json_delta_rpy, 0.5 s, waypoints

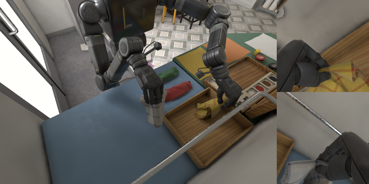R 529 -172 232, 45 -3 -89, 89 -7 45, 0, tips 15 37 125, 21 51 126, 4 49 126, -13 47 121, -27 49 109. L 665 108 124, 26 0 -97, -97 0 -26, 0, tips 16 -38 126, 22 -53 126, 3 -50 127, -13 -47 122, -28 -49 109. Base. Camera 719 -367 663, -50 29 -82, 53 85 -2

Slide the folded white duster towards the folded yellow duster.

{"right": {"position": {"x": 0.0, "y": -0.1, "z": 0.1}, "rotation": {"roll": 0.0, "pitch": -0.1, "yaw": 0.0}, "thumb": {"thumb_x": 0.7, "thumb_y": 10.0, "thumb_z": -3.1}, "index": {"index_x": -0.7, "index_y": -6.3, "index_z": -1.7}, "middle": {"middle_x": -0.2, "middle_y": -2.9, "middle_z": -2.0}, "ring": {"ring_x": 0.0, "ring_y": -0.2, "ring_z": -0.1}}, "left": {"position": {"x": -7.8, "y": 0.8, "z": 44.1}, "rotation": {"roll": 0.0, "pitch": -10.3, "yaw": 0.0}, "thumb": {"thumb_x": 1.3, "thumb_y": -21.0, "thumb_z": -7.6}, "index": {"index_x": -1.7, "index_y": 11.4, "index_z": -4.3}, "middle": {"middle_x": 1.2, "middle_y": 7.9, "middle_z": -4.1}, "ring": {"ring_x": 0.0, "ring_y": 0.1, "ring_z": 0.0}, "little": {"little_x": 0.1, "little_y": -0.5, "little_z": 0.0}}}
